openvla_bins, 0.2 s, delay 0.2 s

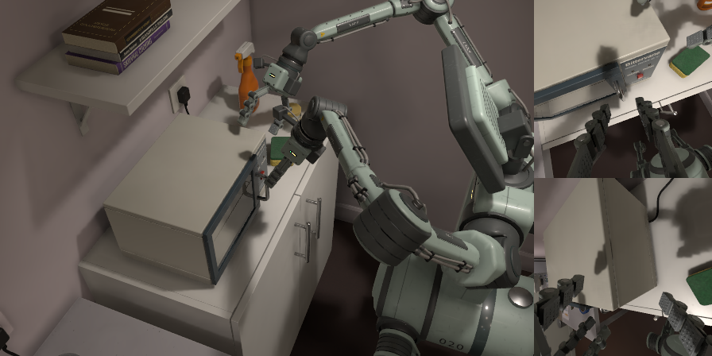R -25 -121 1270, -46 86 23, 59 9 80, 116. L 25 -11 1174, -37 47 80, 52 -61 60, 45. Camera 1779, -4 -71 -70

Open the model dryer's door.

127 137 135 128 128 128 255 122 136 141 128 128 128 69
